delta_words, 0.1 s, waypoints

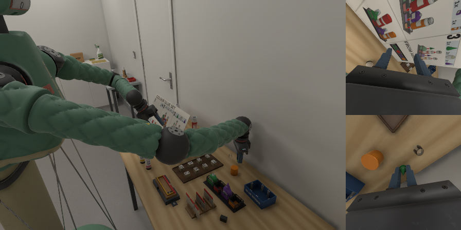R 304 719 894, 1 100 1, 3 -1 100, 16. L -129 575 1056, 50 86 3, 84 -48 -25, 60. Base. Camera 756, -3 44 90, 100 7 0

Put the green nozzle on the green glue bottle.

R left 28 up 31 near 29 tipaway 1 ccw 7 tipright 6 close 2 L near 1 tipaway 0 B500500500
